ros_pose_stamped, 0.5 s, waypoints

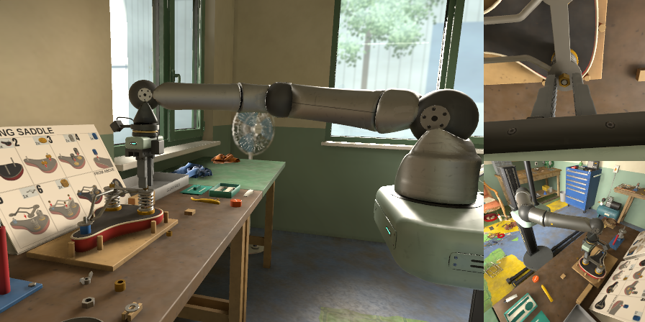R 708 -2 131, 0 0 -100, 4 -100 0, 18. Base. Camera 270 707 313, 24 -96 -15, -97 -25 3
pose: {position: {x: 0.7079, y: -0.0022, z: 0.1307}, orientation: {x: -1.000, y: -0.019, z: 0.000, w: 0.001}}
gripper: {position: 0.0182}
base: {forward: 0.0000, left: 0.0000, turn_left: 0.000}

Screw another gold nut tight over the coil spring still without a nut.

pose: {position: {x: 0.7079, y: -0.0023, z: 0.1306}, orientation: {x: -1.000, y: -0.020, z: 0.000, w: 0.001}}
gripper: {position: 0.0082}
base: {forward: 0.0000, left: 0.0002, turn_left: 0.000}
